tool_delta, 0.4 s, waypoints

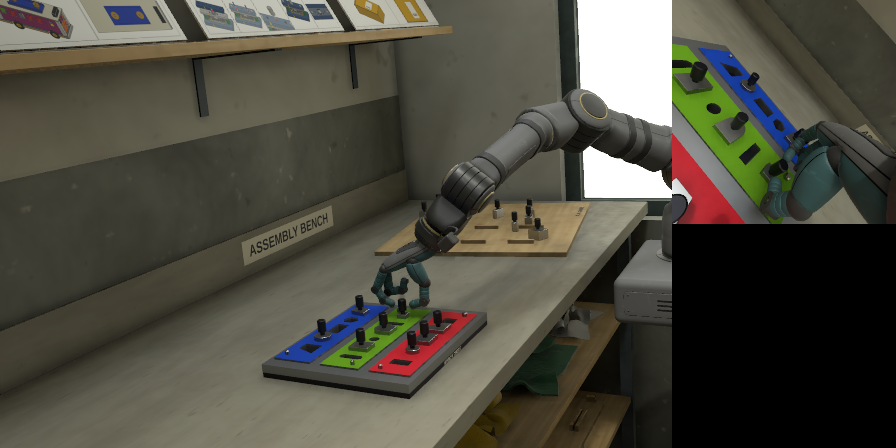R 63 398 1183, -4 100 -2, -92 -3 40, 13, tips 15 20 91, 15 56 92, 6 37 58. Base. Camera 433, -2 21 98, 99 10 0

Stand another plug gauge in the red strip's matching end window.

R500500484500500500501t500501499i500502500m500501503
